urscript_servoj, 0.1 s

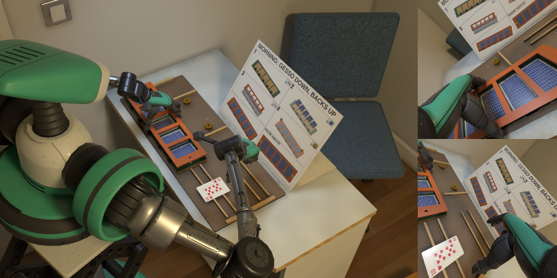R joints 38 59 -50 121 38 -65 43, 469 -183 901, 1 0 -100, 97 23 1, 96, tips 15 -12 123, 24 106 124, 6 106 125, -10 40 66, -21 39 59. L joints 62 56 -84 105 42 -44 48, 498 164 826, -3 -5 -100, -95 30 1, 96, tips 15 17 121, 20 -107 124, 4 -104 126, -13 -105 122, -28 -100 104. Torso joints 298. Base. Camera -325 -750 2099, 51 44 -74, 66 -75 1
servoj([0.6663, 1.0308, -0.8710, 2.1047, 0.6655, -1.1257, 0.7449]) # right
rq_move(0) # right
set_thumb([0.015, -0.012, 0.123]) # right
set_index([0.024, 0.106, 0.124]) # right
set_middle([0.006, 0.106, 0.125]) # right
set_ring([-0.010, 0.040, 0.066]) # right
set_little([-0.021, 0.039, 0.059]) # right
servoj([1.0758, 0.9755, -1.4713, 1.8296, 0.7286, -0.7736, 0.8367]) # left
rq_move(0) # left
set_thumb([0.015, 0.017, 0.121]) # left
set_index([0.020, -0.107, 0.124]) # left
set_middle([0.004, -0.104, 0.126]) # left
set_ring([-0.013, -0.105, 0.122]) # left
set_little([-0.028, -0.100, 0.104]) # left
set_torso([0.298])
set_base([0.000, 0.000, 0.0000])

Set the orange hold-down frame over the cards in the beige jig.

set_index([0.023, 0.105, 0.125]) # right
set_middle([0.006, 0.106, 0.126]) # right
set_little([-0.022, 0.038, 0.059]) # right
servoj([1.0632, 0.9713, -1.4731, 1.8213, 0.7147, -0.7638, 0.8428]) # left
rq_move(11) # left
set_thumb([0.015, 0.001, 0.126]) # left
set_index([0.021, -0.099, 0.126]) # left
set_middle([0.004, -0.100, 0.126]) # left
set_ring([-0.013, -0.103, 0.122]) # left
set_base([0.000, 0.000, 0.0005])
